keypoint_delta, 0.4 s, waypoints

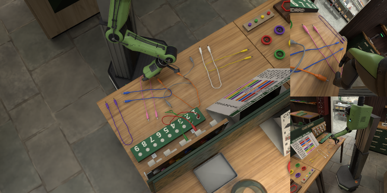R -63 1655 754, -9 98 18, -88 1 -47, 9, tips 18 29 106, 18 64 108, 6 43 74, -10 41 66. Base. Camera 2512, -5 93 36, 100 6 0

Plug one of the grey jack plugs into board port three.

R499500500496499498504499502t500500500i500500500m500501499r500500500 B502500517
